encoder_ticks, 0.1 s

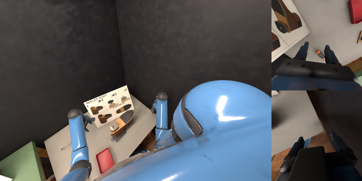R joints 37 -4 116 -1 -106 -36, 353 -425 174, 7 -7 -99, -2 -100 7, 94. L joints -6 17 85 1 -104 57, 531 167 147, -3 -1 -100, -78 63 2, 55. Torso joints 793. Base. Camera 97 -41 935, 56 -33 -76, -51 -86 0
2468,2005,3365,2037,840,1636,94,1981,2243,3013,2054,867,2699,55,793,0,0,2048

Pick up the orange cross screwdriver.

2467,2005,3365,2037,840,1637,94,2046,2248,2971,2050,907,2787,55,793,0,0,2048
